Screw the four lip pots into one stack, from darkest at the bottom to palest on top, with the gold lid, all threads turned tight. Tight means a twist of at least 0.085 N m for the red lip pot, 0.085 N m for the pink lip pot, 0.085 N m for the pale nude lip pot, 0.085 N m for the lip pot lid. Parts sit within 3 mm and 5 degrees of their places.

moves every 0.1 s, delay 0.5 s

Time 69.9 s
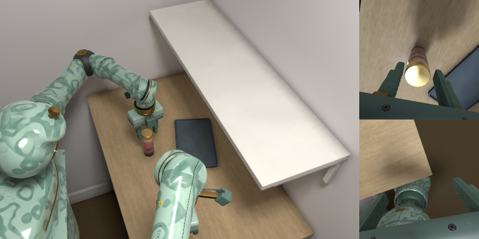C547 R500681332500600500524500403110e482645264 L471733443500600500581500558051e415688490

L499499499500445500500
L499499499500444500500
L500499499501444499500
L500499500501445499500
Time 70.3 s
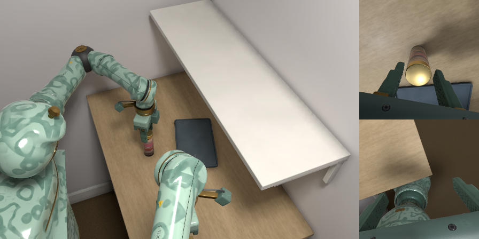C547 R500681332500600500524500403110e482645264 L471733443500600500525500597051e415683490

L499499500500444499500e499490499
L499499499500444500500
L500499499500444500500
L500499499500444500500
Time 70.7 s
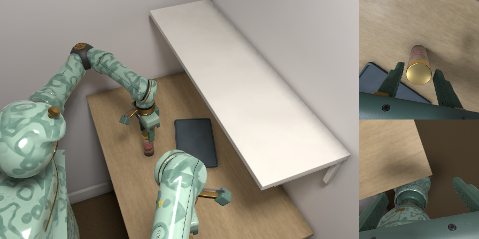C547 R500681332500600500524500403110e482645264 L471732443500600500447500585051e415681490

L499499500500445499500
L499499500501445499500
L500499499501444500500
L500500499500445500500
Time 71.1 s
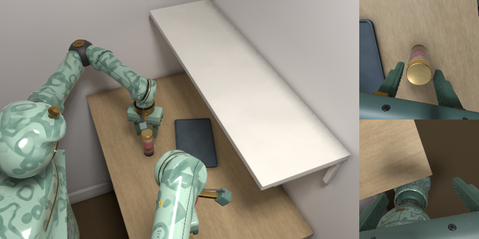C547 R500681332500600500524500403110e482645264 L471732443500600500401500511051e414677490

L499500500500445500500e499490499
L499499500500444499500
L500498499500444499500
L499499499500444500500
